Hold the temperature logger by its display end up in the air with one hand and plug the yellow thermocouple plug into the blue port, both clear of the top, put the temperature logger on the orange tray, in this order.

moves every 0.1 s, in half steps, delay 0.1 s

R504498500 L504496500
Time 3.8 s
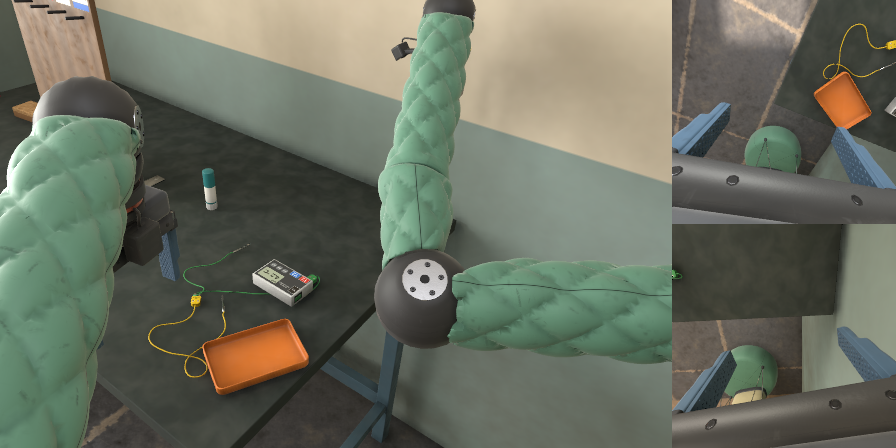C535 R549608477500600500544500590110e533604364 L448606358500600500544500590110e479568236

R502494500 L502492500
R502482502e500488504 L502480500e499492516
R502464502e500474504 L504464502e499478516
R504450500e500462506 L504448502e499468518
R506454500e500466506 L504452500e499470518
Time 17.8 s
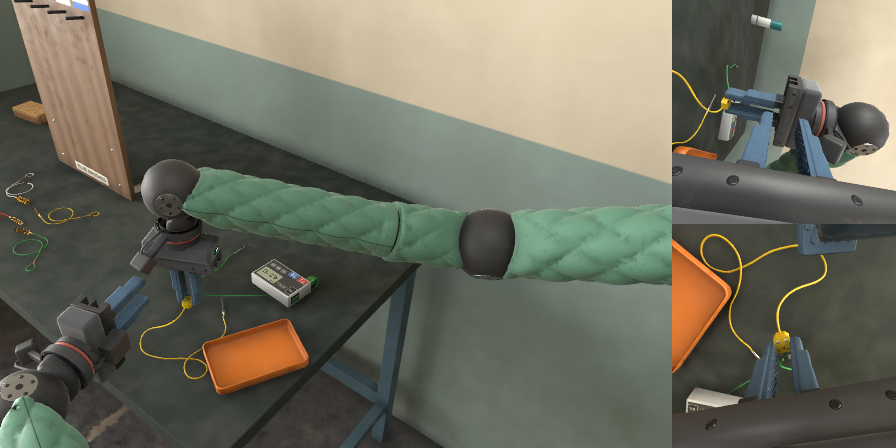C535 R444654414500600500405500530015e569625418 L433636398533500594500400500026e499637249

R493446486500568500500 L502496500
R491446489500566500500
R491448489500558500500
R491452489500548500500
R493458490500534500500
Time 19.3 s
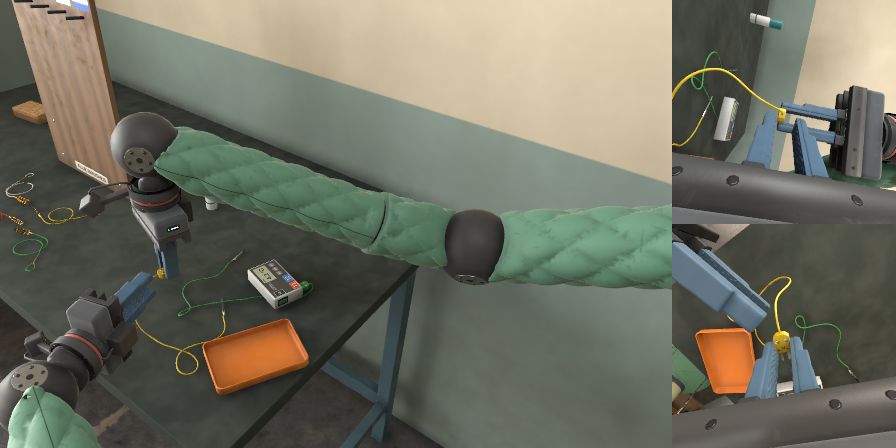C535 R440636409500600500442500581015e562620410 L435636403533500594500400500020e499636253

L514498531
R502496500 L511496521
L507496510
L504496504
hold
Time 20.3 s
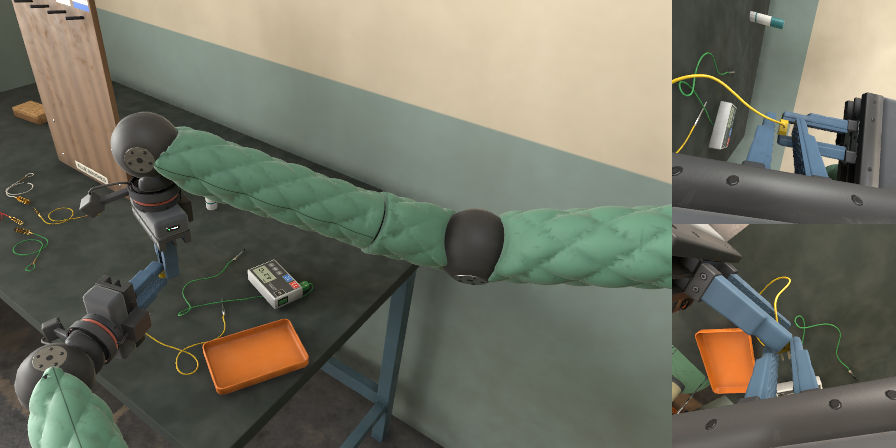C535 R440636409500600500442500581015e562620410 L437636408533500594500400500020e499636257

L504496500
hold
hold
L502496500500500500481
hold
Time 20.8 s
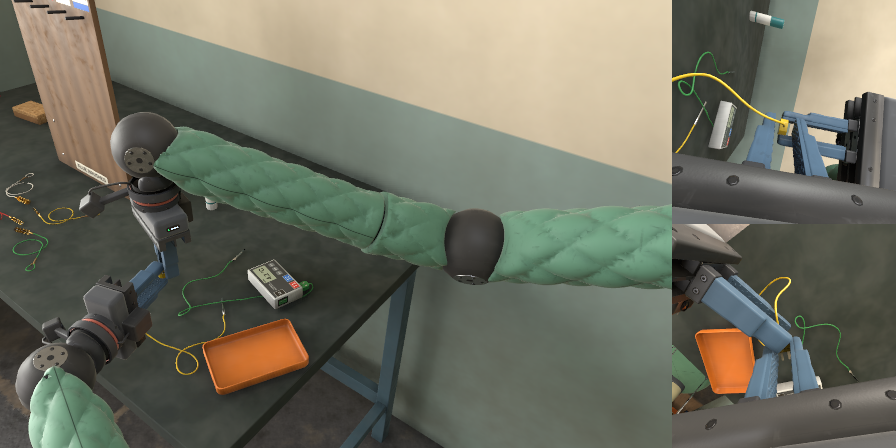C535 R440636409500600500442500581015e562620410 L437636408533500594500400500020e499636257

hold
hold
hold
hold
R504496500500500500513
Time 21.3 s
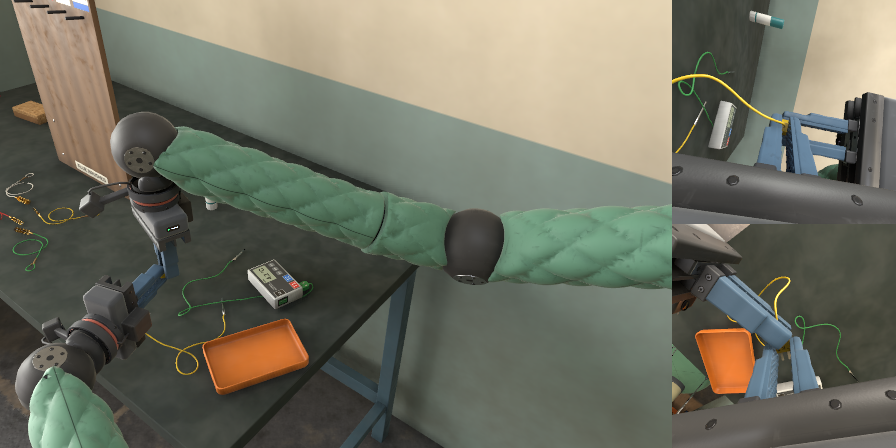C535 R440636409500600500442500581015e562620410 L437636408533500594500400500007e499636257

hold
hold
hold
hold
hold
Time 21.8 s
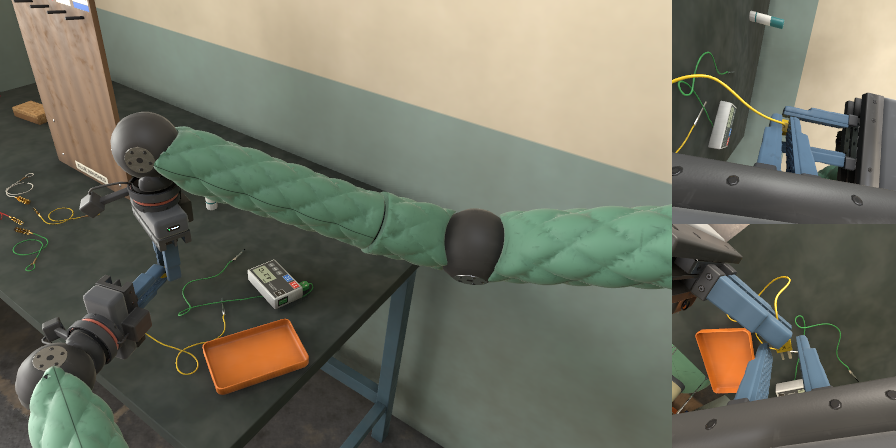C535 R440636409500600500442500581028e562620410 L437636408533500594500400500007e499636257

R515488509
R538474526e514494525
R555470543500512500512e531492552 L504496500
R561480550500534500500e540490564
R559494550500552500521e544486565
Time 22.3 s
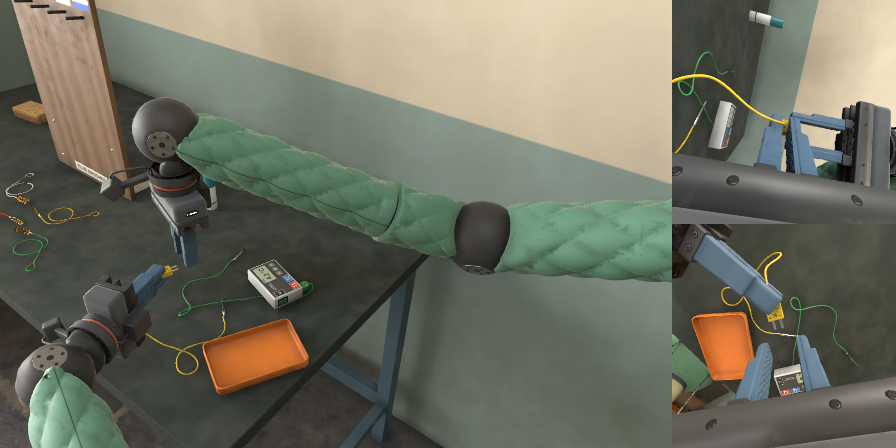C535 R451632418500600500455499589048e569620421 L438636408533500594500400500007e499636257

R553502547500560500500e544478565
R545508541498564500509e540472562
R543510541498568500500e540468560
R540510537498566500508e538464556 L502496498
R540510535500566500500e535460552
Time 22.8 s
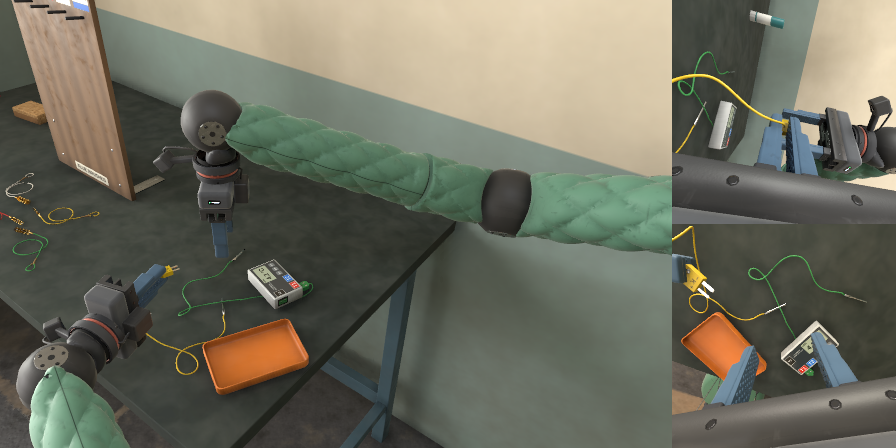C535 R462635429499600500512500599066e584614440 L438636408533501594500400500007e499636257

R540512535500566500509e533474540
R540514535498566500500e527500522
R538520534498564500509e525522508
R538528534500566500500
R532534526500558500500
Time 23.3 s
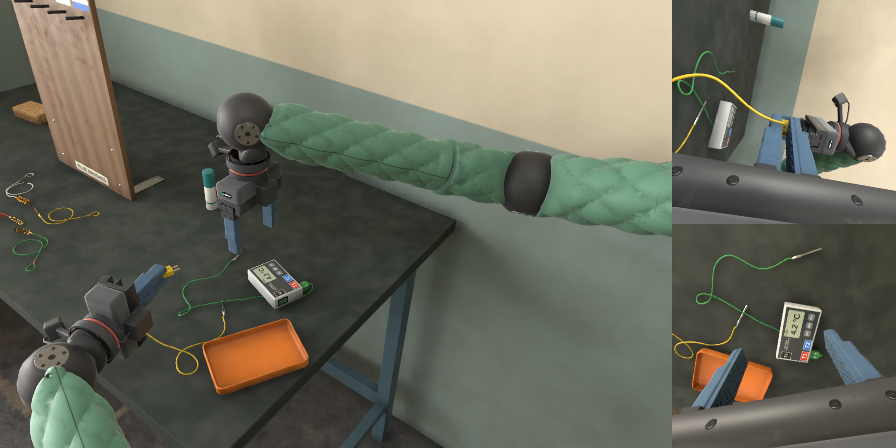C535 R472642438499600500566500575084e595615448 L438636408533501594500400500007e499636257

R523542519500548500500
R515550511500536498500
R506552502500520498500
R502540498500508500500
R502518496
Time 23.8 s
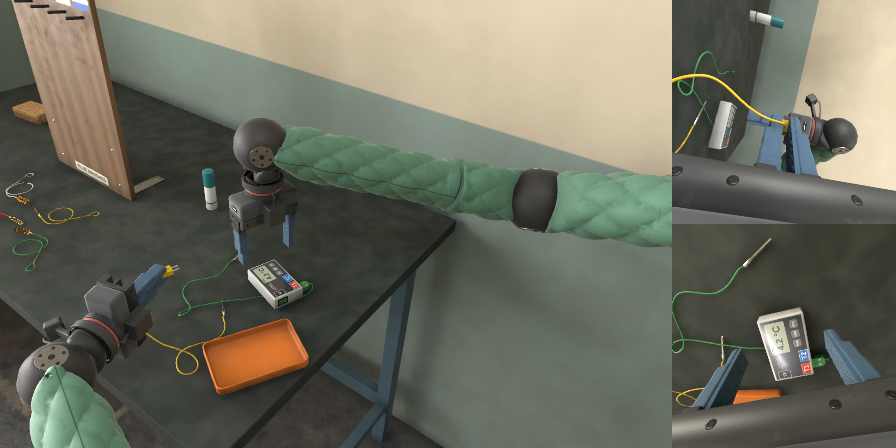C535 R475653441500600500581500559084e599623447 L438636408533501594500400500007e499636257

hold
hold
hold
hold
R498496494 L500496496
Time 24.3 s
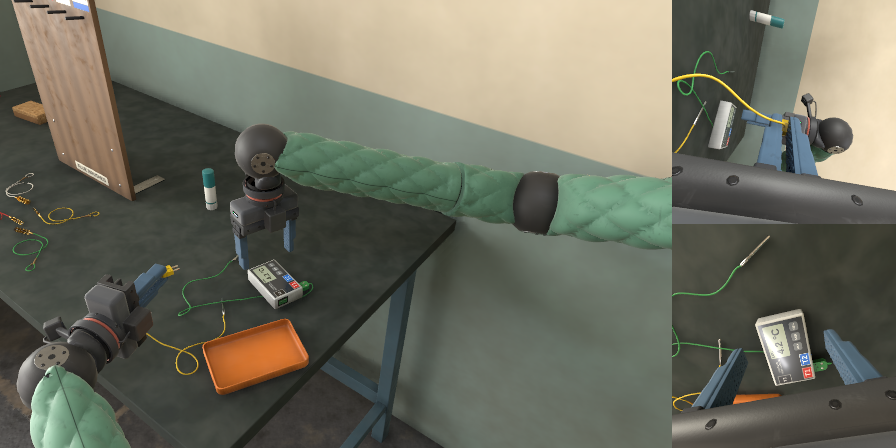C535 R475654441500600500581500559084e600623447 L438636408533501594500400500007e499636257

L500496494
hold
hold
hold
R502510498500500500495
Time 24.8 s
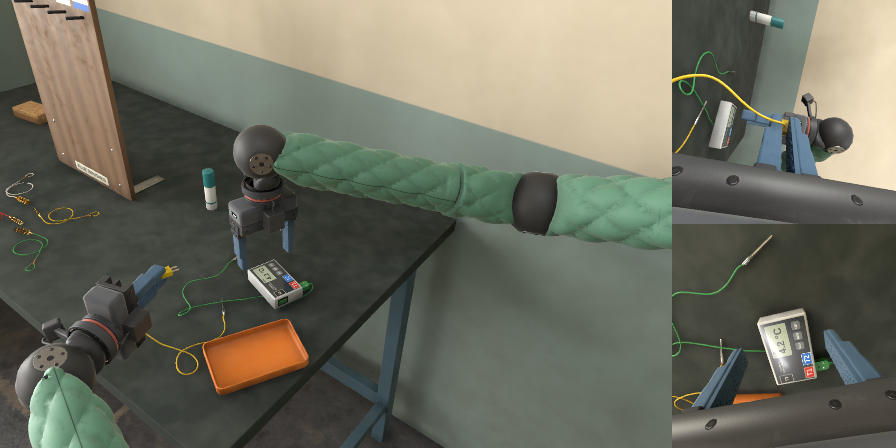C535 R474654440500600500581500559084e599623447 L438636408533501594500400500007e499636257

R502526498502500500491
R502534498
R502530500500500500497
R502524500
R502518498
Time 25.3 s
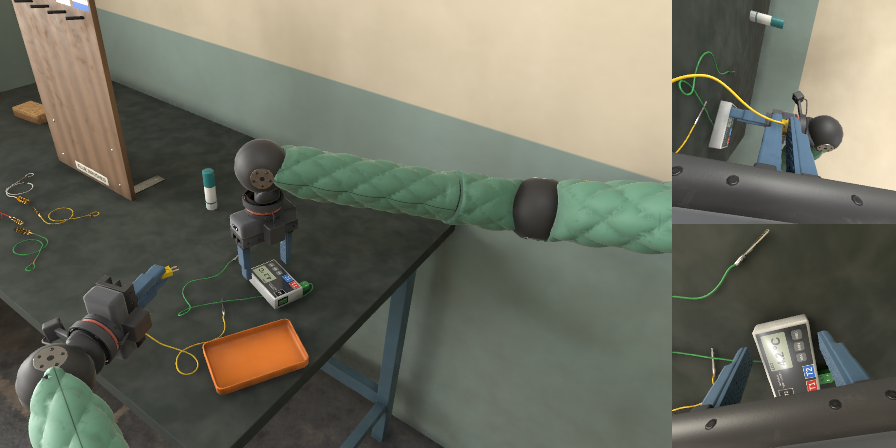C535 R475662441500600500581500559072e600626446 L438636408533501594500400500007e499636257

hold
R502500498
hold
hold
hold
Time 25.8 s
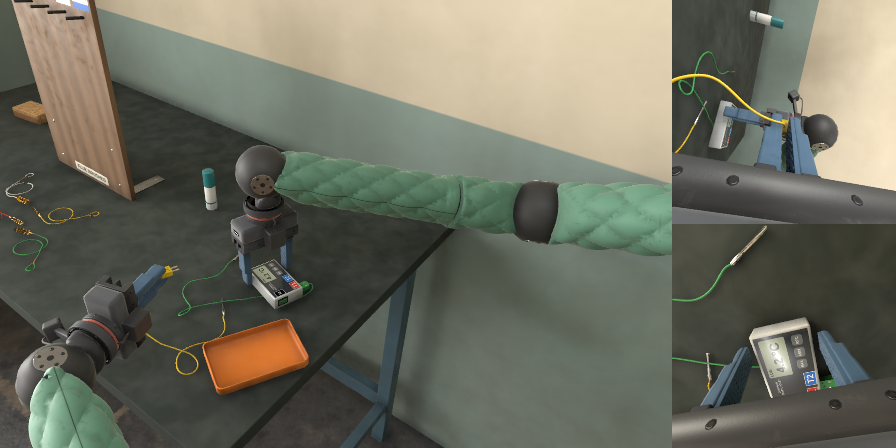C535 R475663441500600500581500559072e600626445 L438636408533501594500400500007e499636257

R502496498500500500460
R502496498500500500460
R502496498500500500460
R500496496500500500490
R500490496502500500490
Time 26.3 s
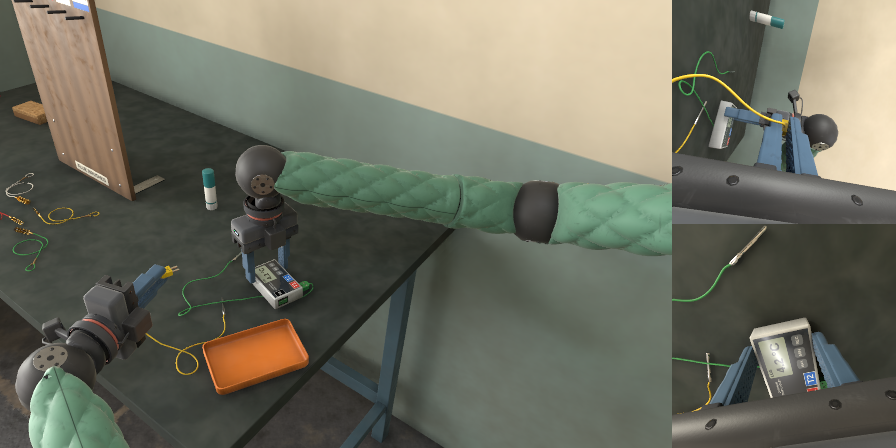C535 R475663440500600500581500559059e600626445 L438636408533501594500400500007e499636257

R497464486502500500490e476482494
R492436476500496500500
R486432465500476500500
R485450459500454500500
R486466465500438500500
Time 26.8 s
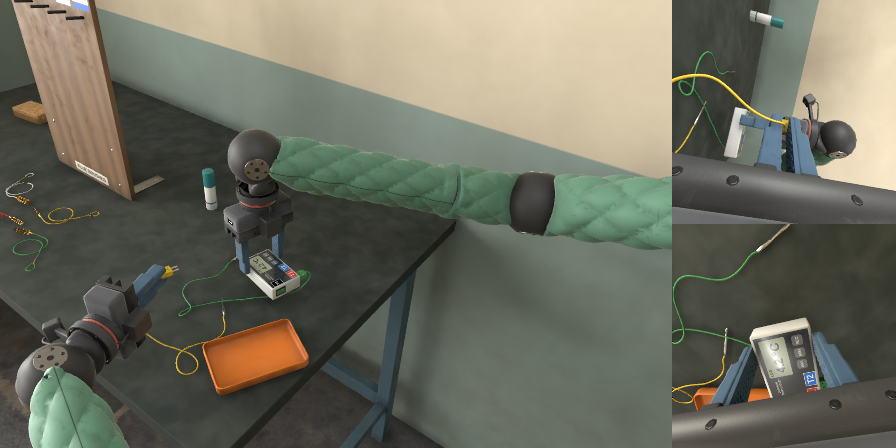C535 R472651433500600501565500576059e596621446 L438636408533500594500400500007e499636257

R488476473498428500500
R492484476498424500500
R495484478498422500500
R495486480500424500500e478474497
R495484480500424500500e476472498
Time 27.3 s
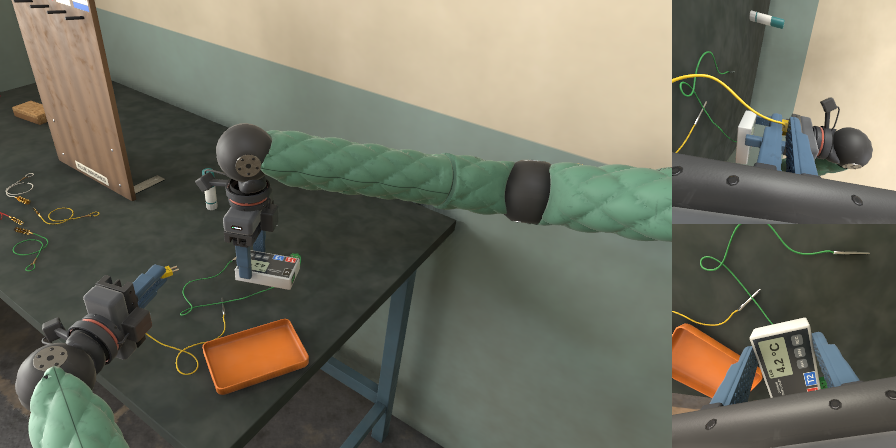C535 R469648429500600500509500600059e594615447 L438636408533501594500400500007e499636257

R495484480500422500500e478476495
R495484480498420500500e478478493
R495484482500422500500
R497486482500422500500
R497484482500422500500
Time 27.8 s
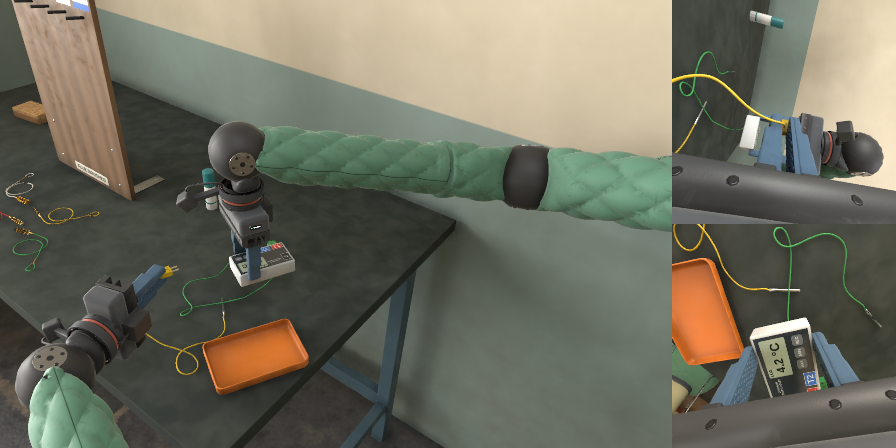C535 R468645424500600500441500581059e592609448 L438636408533501594500400500007e499636257

R497484482500422500500
R497484482500422500500
R495484482500422500500
R497482480500422500500
R497482480500420500500
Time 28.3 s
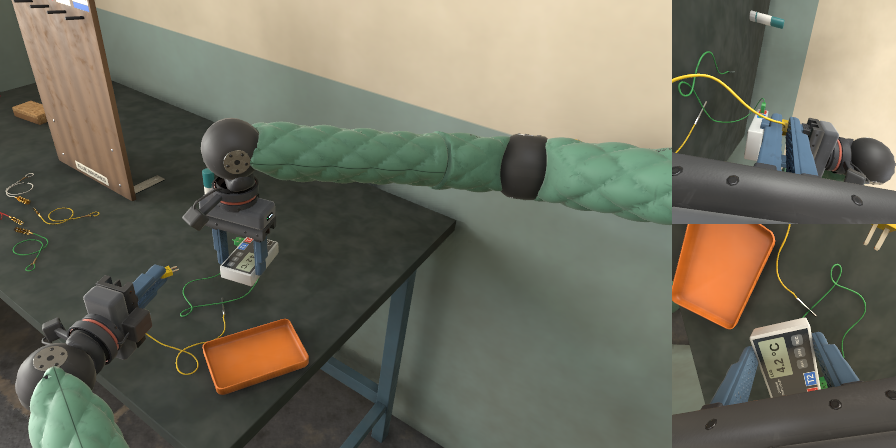C535 R466642420500600499401500516059e589604449 L437636408533500594500400500007e499636257

R497480480500420500500e477476491
R495480478500422500500
R495480478500426500500
R490480475500430500500
R484478469500450500500
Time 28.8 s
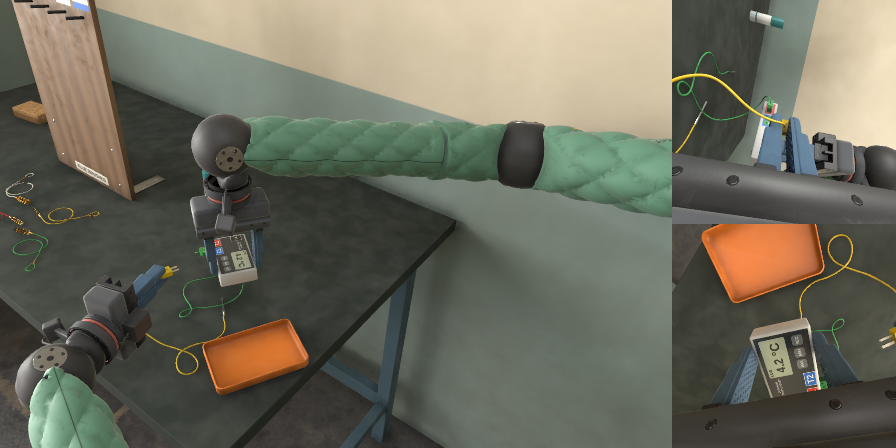C535 R465638415501600500410500456059e586598448 L438636408533500594500400500007e499636256

R476478463500468500500
R468480466
R468486472500496500500
R481490483
R495494492
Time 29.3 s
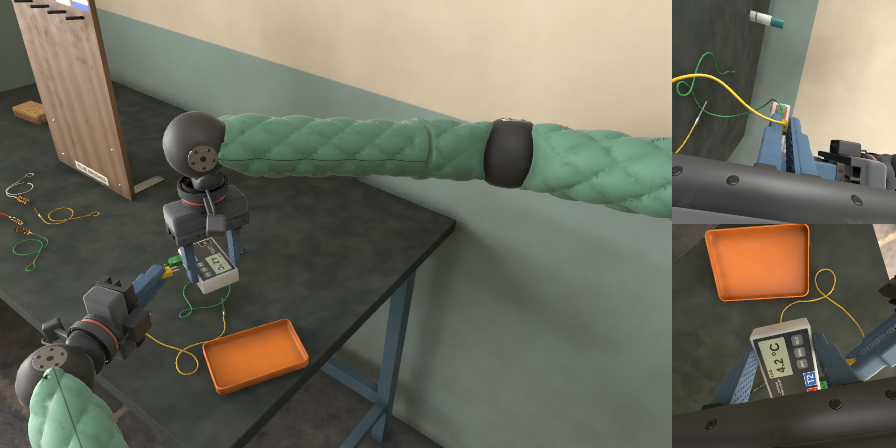C535 R457635408501600499418501443059e578596443 L437636408533500594500400500007e499636257

R502496500500500502500
hold
L502496500
R502496498 L504498500
L506498500500500498500
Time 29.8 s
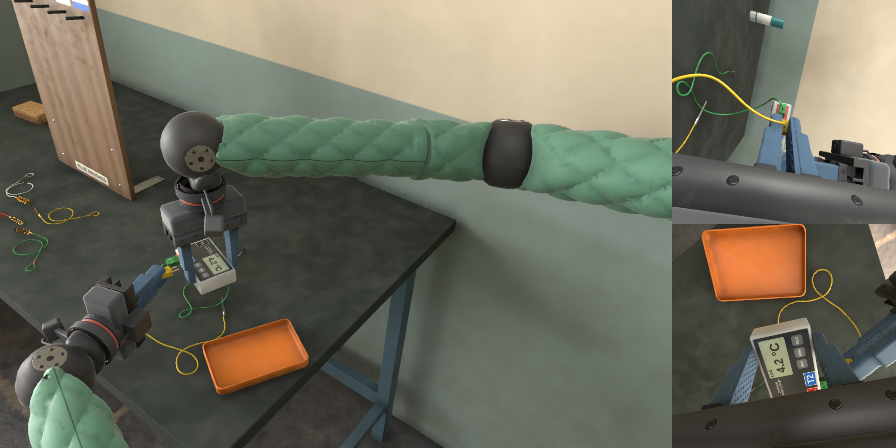C535 R457635408501600499418500443059e579596443 L438636408533500594500400500007e499636257

L508498499500502498500
L508498501500502498500
L506498502
L506498502
hold
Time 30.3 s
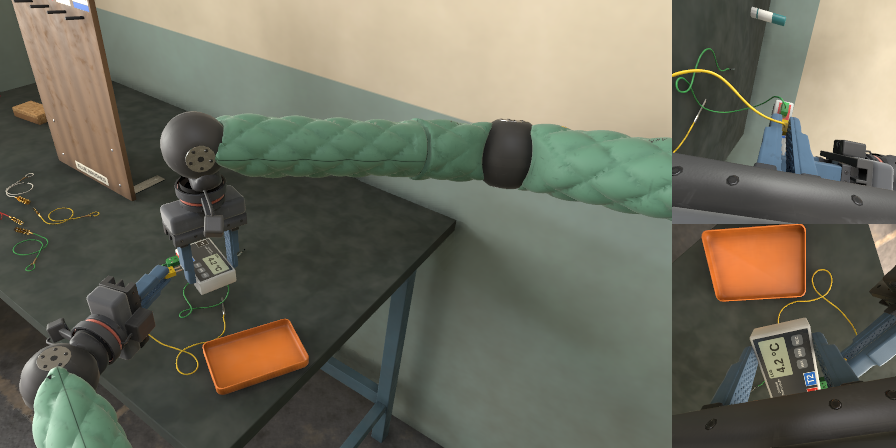C535 R457635408501600499418500443059e579596443 L439637408534500594499400501007e500636257

hold
hold
hold
hold
hold
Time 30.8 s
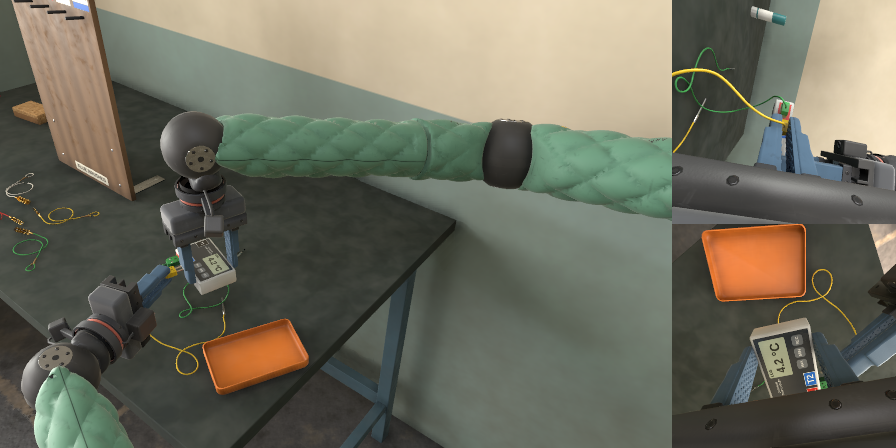C535 R457635408501600499418500443059e579596443 L439637409534500594499400501007e500637257

L502496500
hold
hold
hold
L504498498500502498500
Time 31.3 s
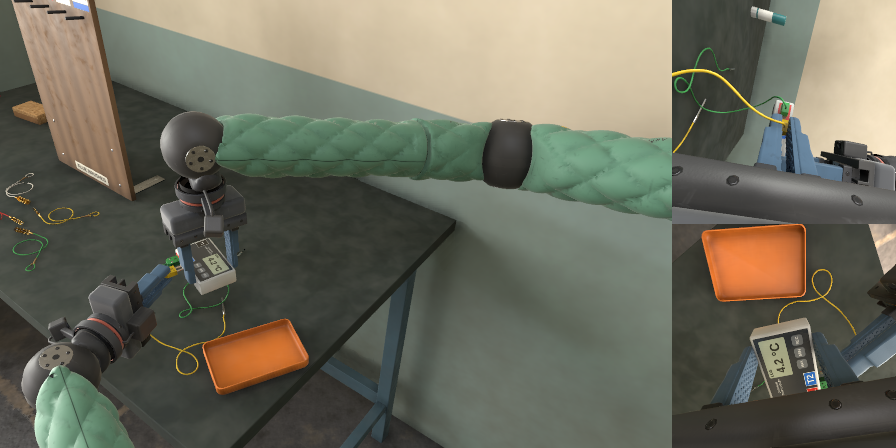C535 R457635408501600499418500443059e579596443 L439637409534500594499400501007e500636257

hold
hold
L504496498
L506496500
hold
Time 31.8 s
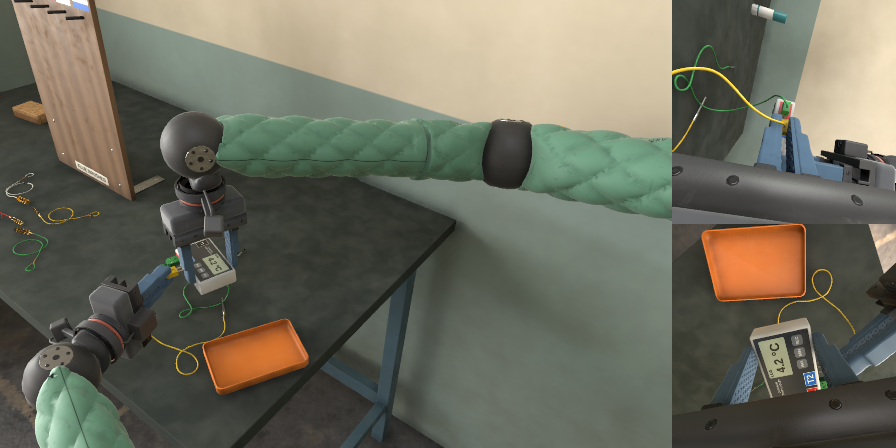C535 R457635408501600499418500443059e579596443 L440637409535500594498400501007e500637257

L506496502
L508496503500502498500
L510496505
L512496505
L514496507502502500500e502492528
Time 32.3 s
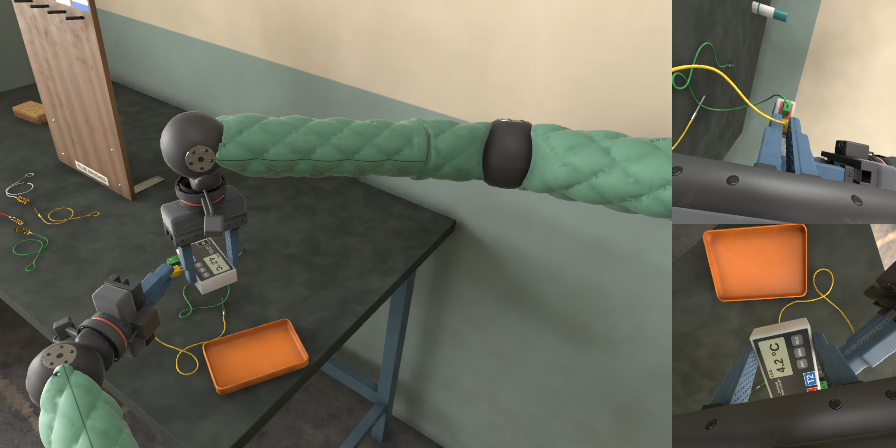C535 R458635408501600499418501443059e579596443 L441637410535500594497400501007e500637258

L517496509
L517496509500504500500
L517496511500506498500
L519496511
L519496511
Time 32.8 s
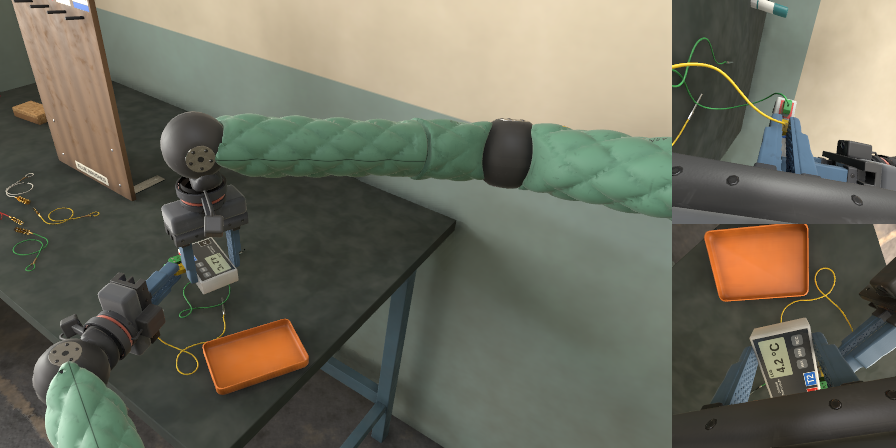C535 R458635409502600500417502444059e579596443 L442637411537498593496400500007e500637259

L517496509
L514494505500502500500
L512494503
L508494499500500502500
L504494498498500502500
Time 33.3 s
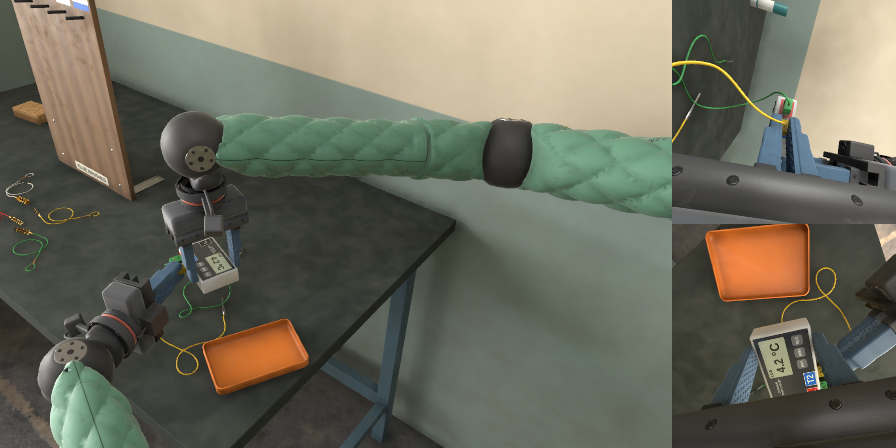C535 R458635409502600500417502444059e579596443 L443637412536499593496400500007e501637259

L502496496498500502500
L500494494
L497496492500498502500
L495496492
hold
